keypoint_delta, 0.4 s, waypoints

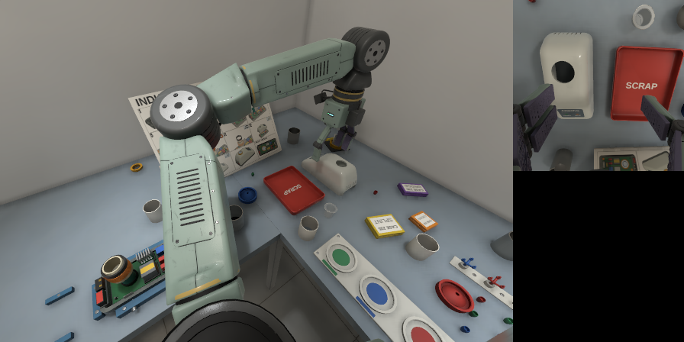R 206 331 436, 0 100 -1, -83 -1 -56, 97. Base. Camera 466, 0 68 73, 100 0 0

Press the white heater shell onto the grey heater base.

R541514527502499502502501502 B500500500
